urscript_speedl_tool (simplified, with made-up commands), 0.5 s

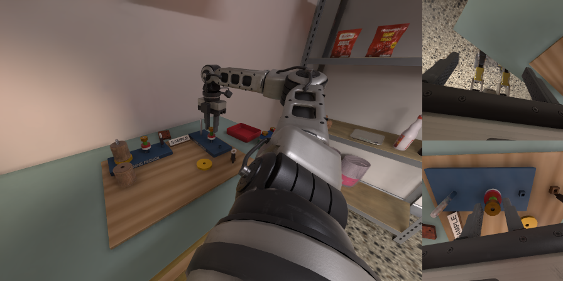R 1 252 549, -1 100 0, 75 1 -67, 35. L -390 61 -6, 0 100 0, 43 0 90, 110. Base. Head -65 30. Camera 348, 0 50 87, 100 0 0

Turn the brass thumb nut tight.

right: speedl(in_tool([0.000, 0.000, 0.000, 0.00, 0.00, -0.74]), a=5)
right: rq_move(214)
left: speedl(in_tool([0.000, 0.000, 0.000, 0.00, 0.00, 0.00]), a=5)
left: rq_move(0)
set_base([0.000, 0.000, 0.000])
set_head([0.00, 0.00])
